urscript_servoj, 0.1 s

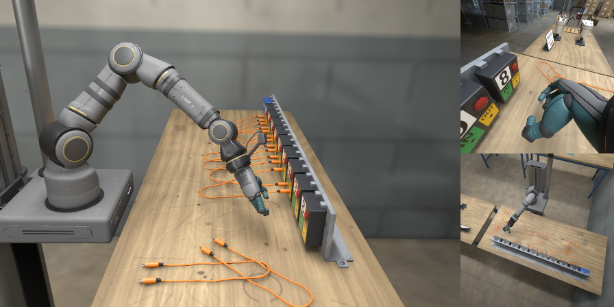R joints -45 40 -58 106 15 22 98, 573 -89 936, 58 17 -80, -5 -97 -24, 22, tips 14 15 90, 13 63 92, 5 37 63. Torso joints 539. Base. Camera 440 -879 1422, 4 92 -40, 100 -3 3
servoj([-0.7792, 0.7032, -1.0187, 1.8468, 0.2652, 0.3823, 1.7154])
rq_move(184)
set_thumb([0.014, 0.015, 0.090])
set_index([0.013, 0.063, 0.092])
set_middle([0.005, 0.037, 0.063])
set_torso([0.539])
set_base([0.000, 0.000, 0.0000])

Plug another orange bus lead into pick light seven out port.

servoj([-0.7639, 0.6829, -1.0022, 1.8602, 0.2569, 0.3568, 1.6811])
rq_move(182)
set_thumb([0.014, 0.015, 0.091])
set_index([0.014, 0.065, 0.092])
